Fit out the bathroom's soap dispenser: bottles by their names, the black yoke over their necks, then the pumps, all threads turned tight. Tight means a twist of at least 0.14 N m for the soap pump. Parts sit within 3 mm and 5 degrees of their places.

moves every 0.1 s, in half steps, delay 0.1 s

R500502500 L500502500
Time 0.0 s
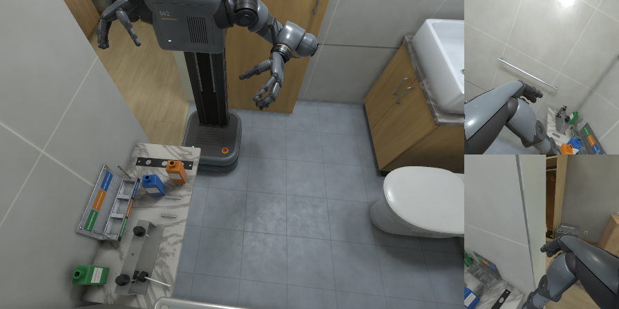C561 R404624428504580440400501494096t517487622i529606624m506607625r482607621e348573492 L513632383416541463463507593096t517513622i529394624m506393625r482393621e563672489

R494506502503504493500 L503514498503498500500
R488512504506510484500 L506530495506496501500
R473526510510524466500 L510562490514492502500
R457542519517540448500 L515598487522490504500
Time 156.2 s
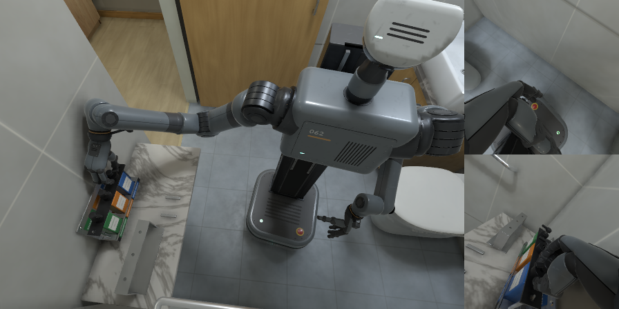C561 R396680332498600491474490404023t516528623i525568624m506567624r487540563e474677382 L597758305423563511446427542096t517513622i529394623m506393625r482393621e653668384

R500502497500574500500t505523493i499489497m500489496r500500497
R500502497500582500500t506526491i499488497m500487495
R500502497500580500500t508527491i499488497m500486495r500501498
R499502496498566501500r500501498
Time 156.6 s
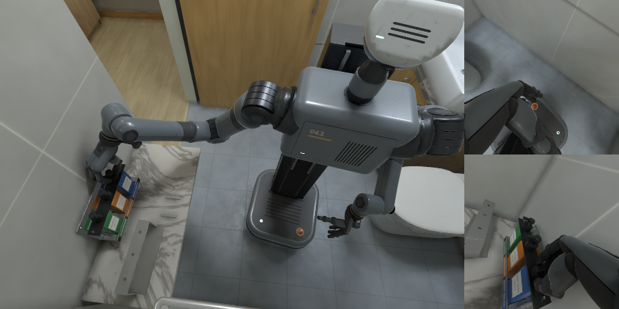C561 R396680332494600494426491434023t512528622i525566624m506567624r487540559e483684379 L597758305423563511446427542096t517513622i529394623m506393625r482393621e653668383

R498500497498548501500
R499500498500528500500
Rt513525492i499491497m500488495r500501499
Rt514523493i499492498
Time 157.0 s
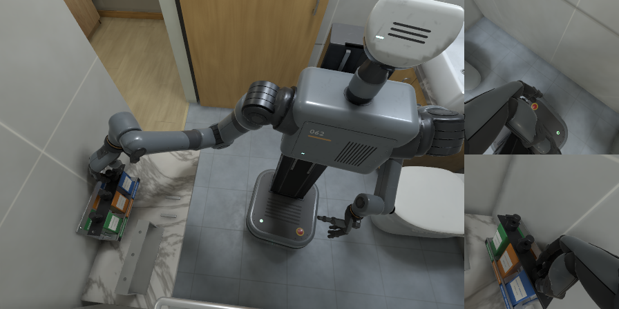C561 R396680331492600496410491458022t509527622i525565624m506567625r487541557e486687375 L597758305423563511446427542096t517513622i529394623m506393625r482393621e653668384

Rt515522493i499493498m500489495
Rt510517496i499495499m500492497
R498500501500494500500t502506499i500498499m500497499
R498500501500488500500t498500500i500500499m500501500
R498500501498484501500t498499500i500501500
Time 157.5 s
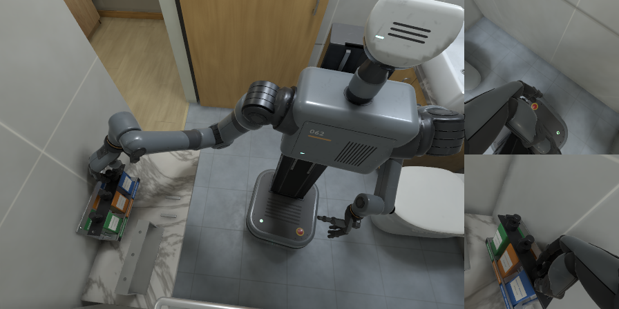C561 R396679331492600496411491456024t511526623i525566624m506568625r486542556e486687376 L597758305423563511446427542096t517513622i529394623m506393625r482393621e653668384

R501496502498484501500t499499499i500502500m500501500
R501488502500488500500t500499499i500502500m500502500
R501480502500492500500t501495500i501506500m500505500r500499502
R500466500500492500500t505493501i501506501m500505500r500499505
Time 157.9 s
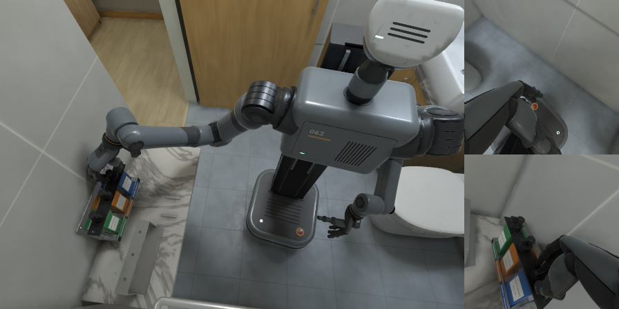C561 R396679332492600494416490447028t510524623i525568624m506569625r486542556e485686377 L597758305423563511446427542096t517513622i529394623m506393625r482393621e653668383

R500454500500492500500t506495501r500498507
R500460500500494500500t505498501r500499506
R500470497500494500500r500499505
R507482485500494500500t501501500r500500503
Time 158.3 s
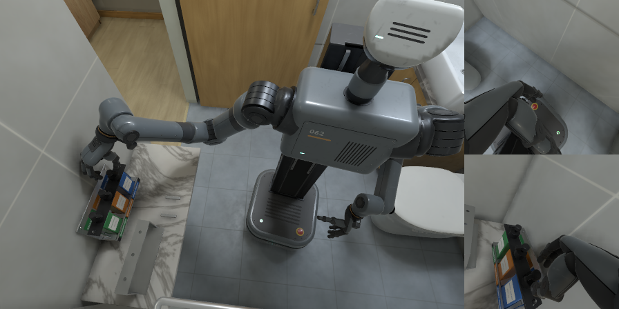C561 R396670332492600494419490442040t515518623i526574625m506574625r487540562e480682377 L597758305423563511446427542096t517513622i529394623m506393625r482393621e653668383

R513488471501494502500r500500502
R526484447500490503500
R536476427496486505500
R541474416496482505500
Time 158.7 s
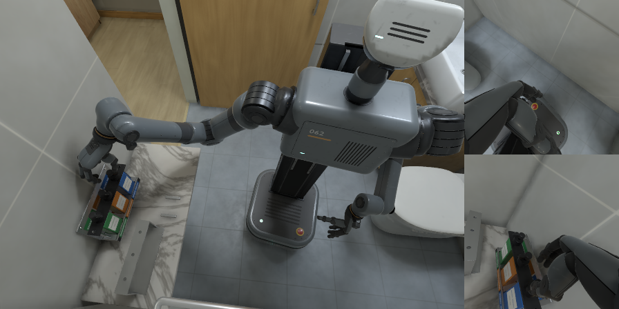C561 R399665325491599494423489437039t516519623i526574625m506575625r487540566e477681375 L597758305423563511446427542096t517513622i529394623m506393625r482393621e653668383

R543474415496482505500
R544474417495486504500
R540478422494488502500
R530484442496492501500
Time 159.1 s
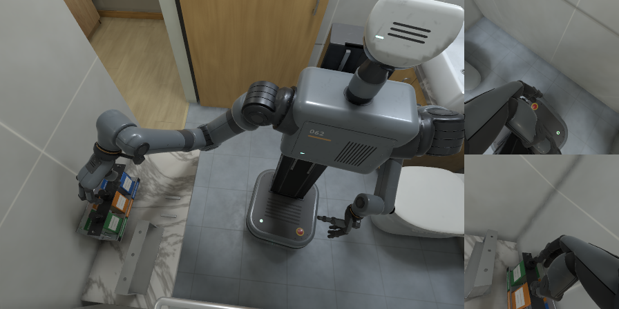C561 R408659307489599490431485429039t516519623i526574625m506575625r487540566e475681369 L597758305423563511446427542096t517513622i529394623m506393625r482393621e653668384

R519490462497494500500
R510496480
R504498492
hold
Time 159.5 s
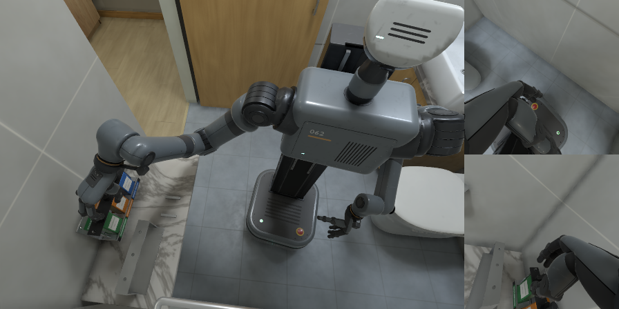C561 R412656297489599487435483426039t516519623i526574625m506575625r487540566e473680365 L597758305423563511446427542096t517513622i529394623m506393625r482393621e653668384

hold
hold
hold
hold
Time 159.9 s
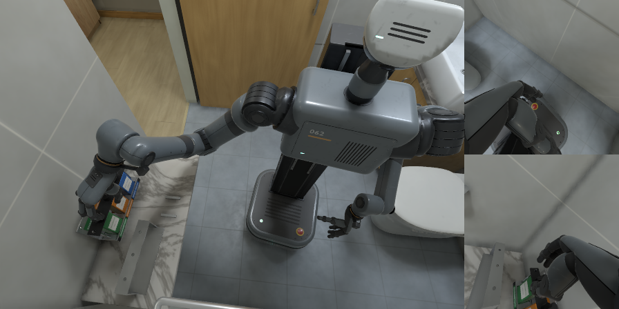C561 R412656297489599487435483426039t516519623i526574625m506575625r487540566e473680365 L597758305423563511446427542096t517513622i529394623m506393625r482393621e653668383

hold
hold
hold
hold
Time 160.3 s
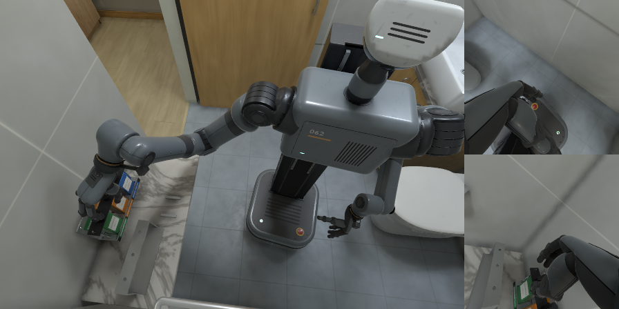C561 R412656297489599487435483426039t516519623i526574625m506575625r487540566e473680365 L597758305423563511446427542096t517513622i529394623m506393625r482393621e653668383

done
